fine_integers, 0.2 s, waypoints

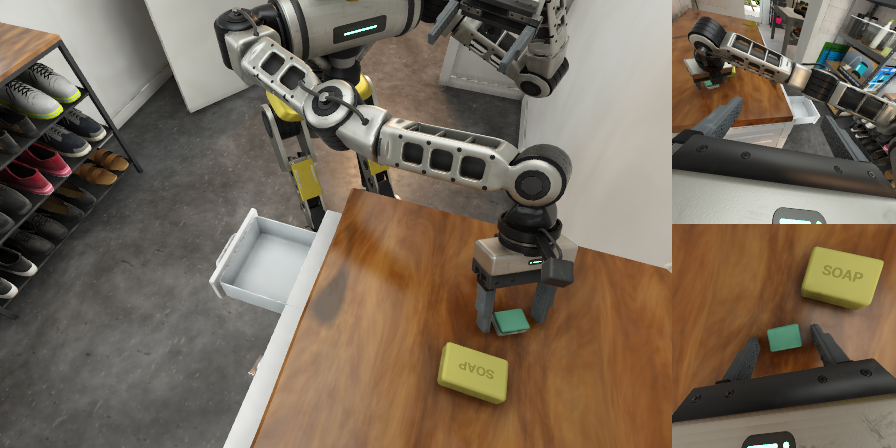R 690 -66 924, 46 -14 -88, -29 -96 0, 72. L 352 54 1112, 40 -86 -33, -91 -42 0, 110. Camera 748 -370 1422, -51 25 -82, 44 90 0
69047,-6564,92443,29395,-4360,7497,7197,35219,5371,111161,18165,-11562,12835,11000

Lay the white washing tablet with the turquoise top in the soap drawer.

69111,-6477,92443,29357,-4484,7487,3597,35215,5376,111158,18164,-11561,12834,11000
